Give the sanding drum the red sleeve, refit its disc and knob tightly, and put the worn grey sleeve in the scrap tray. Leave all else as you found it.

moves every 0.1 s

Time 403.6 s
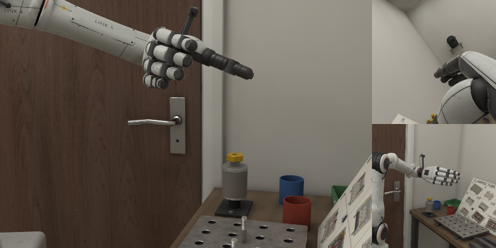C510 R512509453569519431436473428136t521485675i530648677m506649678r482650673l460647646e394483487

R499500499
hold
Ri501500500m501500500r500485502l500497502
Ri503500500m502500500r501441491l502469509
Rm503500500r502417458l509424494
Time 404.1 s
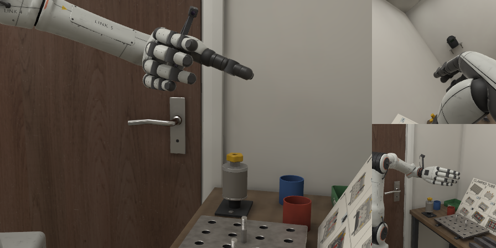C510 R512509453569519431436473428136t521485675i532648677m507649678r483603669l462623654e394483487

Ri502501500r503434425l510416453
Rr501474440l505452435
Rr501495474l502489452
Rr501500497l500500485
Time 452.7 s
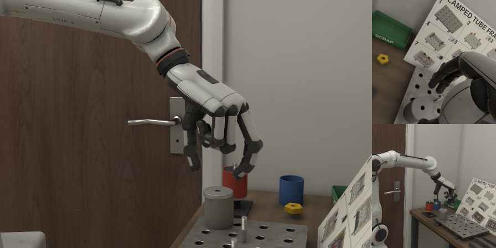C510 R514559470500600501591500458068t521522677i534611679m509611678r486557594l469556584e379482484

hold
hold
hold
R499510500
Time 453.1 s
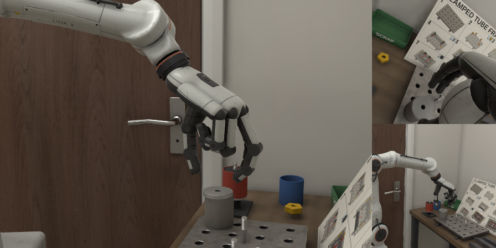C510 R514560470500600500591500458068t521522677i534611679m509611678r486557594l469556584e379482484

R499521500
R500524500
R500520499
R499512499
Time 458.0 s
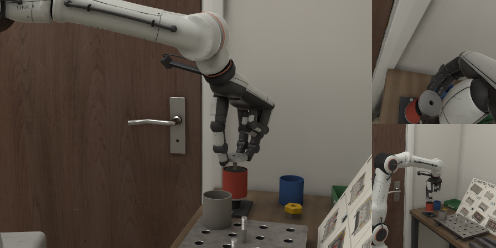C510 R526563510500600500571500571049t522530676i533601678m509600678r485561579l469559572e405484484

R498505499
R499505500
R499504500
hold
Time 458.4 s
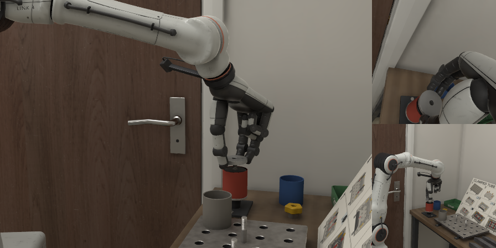C510 R526565510500600500571500571049t522530676i533600678m509600678r485561579l469559572e405484484

hold
R500502500
hold
R500502500
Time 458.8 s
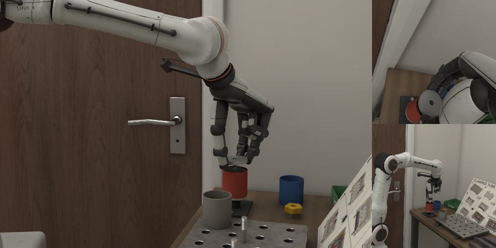C510 R526565510500600500571500571049t522530676i533601678m509600678r485561579l469559572e405485484

R499500500
hold
R498498500
hold
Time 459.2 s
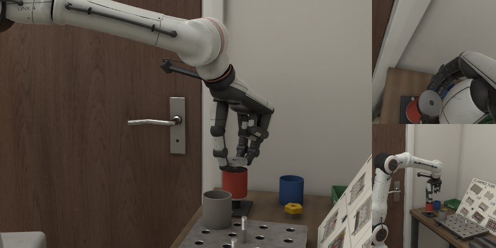C510 R526565511500600500571500571049t521530676i533601678m509600678r485561579l469559572e405485484

hold
R498499499
hold
R498499498
hold
R499499498
Ri500493498m499493497
hold
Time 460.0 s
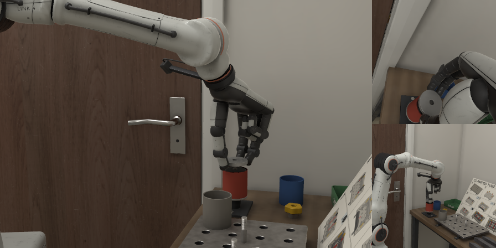C510 R526565510500600500571500571049t521531676i534601678m509601678r485561579l469559572e405485484

R500499499
hold
R499499500
hold
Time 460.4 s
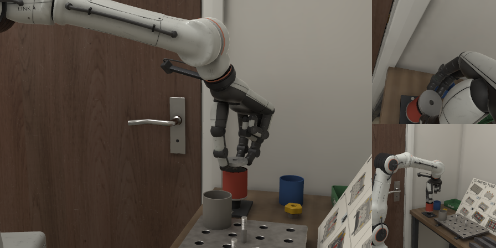C510 R526565510500600500571500571049t522530676i534601678m508600677r485561579l469559572e405485484

R498500500
hold
hold
hold
R499503499
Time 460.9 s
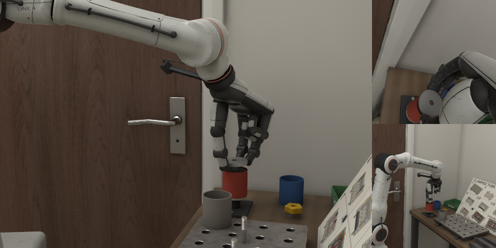C510 R526566510500600500571500571049t522530676i534601678m508600677r485561579l469559572e405485484

R499506499
R499506499
R498505499
R498504500
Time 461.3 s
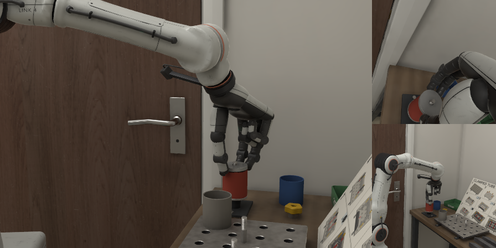C510 R526569510500600500571500571049t521531676i534601678m508600677r485561579l469559572e406485484

R499502500
hold
Ri499493499m500494499
hold
hold
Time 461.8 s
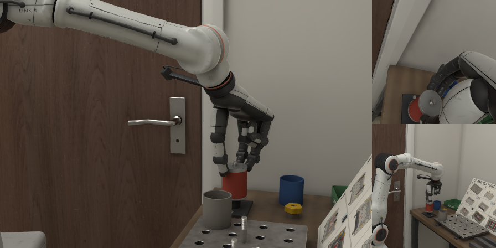C510 R526569510500600500571500571049t521530676i534601678m508600678r485561579l469559572e406485484

Rt500506499i499496499m500497499
Rt500499500i500500499m500500499
Ri500501500m500501500
R499500499t500499500i500502500m500502500
Rt500498500i500502500m500502500
Rt500497500i500503500m500503500
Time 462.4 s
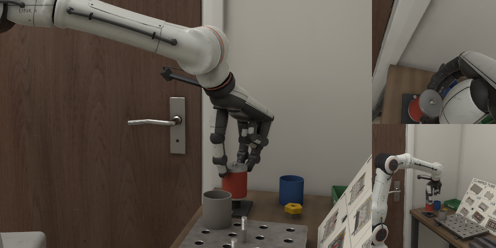C510 R526569510500600500571500571054t521528676i534604678m509603677r485561579l469559572e406485484

Rt500494500i500506500m500507500r500497504l501498504
Rt500496500i500506500r501496505
Rr500497509l501497508
Rr500499507l500499505
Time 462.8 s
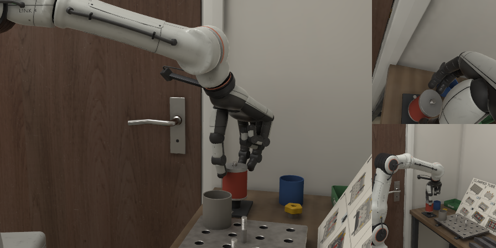C510 R526569510500600500571500571065t521523676i534610678m509610678r486557587l469556579e406485484

Rr500500506l500500504
Rl501500502
R499493500r500500503l501499503
R499483500r500500503l501500502
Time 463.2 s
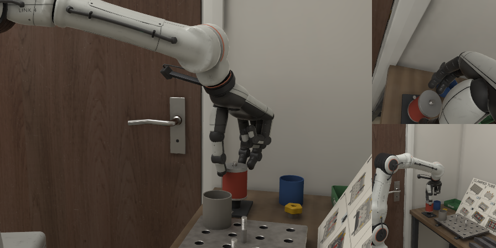C510 R526567510500600500571500571066t521523676i534610678m509610678r486557593l469555583e406485484

R502478498500501500500r500500502l501500502
R508481496500504500500
R519491491500508500500
R532503486499511500500
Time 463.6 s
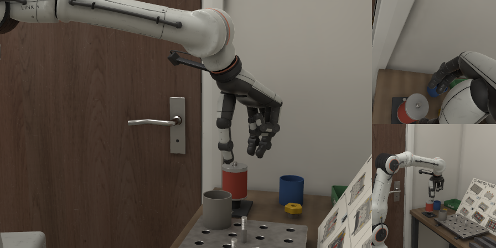C510 R532561508500600500576500564066t521523676i534610678m509610678r486557594l470556584e407485483

R541513483500514500500
R543520482500514500500
R541525482500514499500
R537528484499513498500
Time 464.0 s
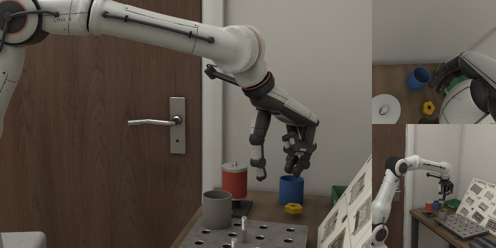C510 R550571500498600501588501547066t521523676i534610678m509610678r486557594l470556584e421490483

R528527488499510498500
R515524493499507498500
R505516497
R500507499500501498500
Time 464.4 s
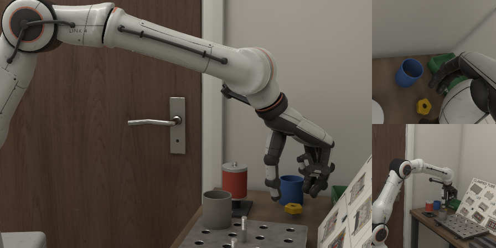C510 R557580498499600500592501540066t521523676i534610678m509610678r486557594l470556584e428494482

hold
hold
hold
R500503500500495500500t500505500i499495500m500496500
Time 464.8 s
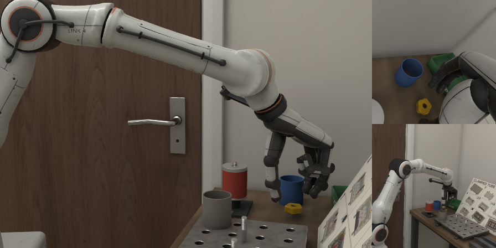C510 R557580498500600500591500541065t521523676i534610678m509610678r486557594l470556584e428493482

R500507500500489500500
R499510499500487500500i500495500m500496500
R499511500500487499500t500503500i500496500m500496500
R499513500501492499500t500499500i500501500m501500500
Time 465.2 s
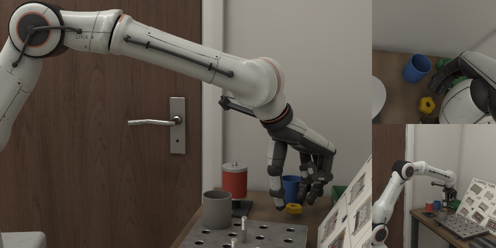C510 R557585498501600499582500557054t521529676i534603678m509604678r486557594l470556584e432496481

R499515499501497500500t501510499i500496500m500496499r500500498l500500499
R499510499t500501500i500498500m500498500r499500500l500500501
Rt500505500i500497500m500497500r500500499l501500500
Rt501516497i499492498m500492498r500501496l500501497
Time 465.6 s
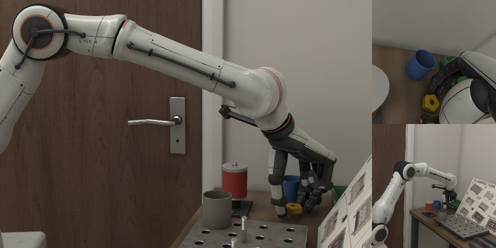C510 R557588498500600500582500558046t522534676i533601678m509601677r486557593l470556584e434497480

Rt500499500i500501500m500500501r500500501l500500501
Rt499497501i500500501m500500501r500500502l500499502
Rt499492502i501496501m500496501
Rt500497501i500489500m500488500
